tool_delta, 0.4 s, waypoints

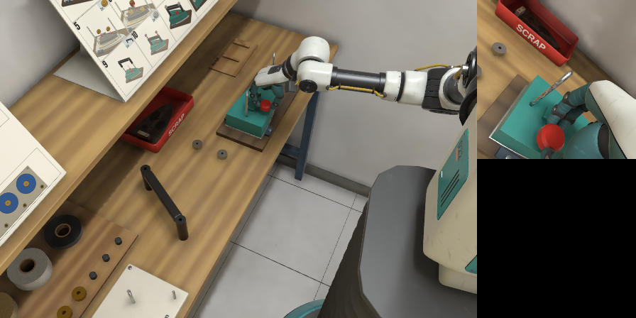R 86 926 910, 0 100 0, -91 0 40, 24, tips 14 28 124, 23 68 125, 6 67 125, -10 43 56, -22 42 51. Base. Camera 1035, 1 79 61, 100 -1 0

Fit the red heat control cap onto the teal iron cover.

R445539505500500505485t502528489i498484495m500486494r500499501l501499501 B500500500
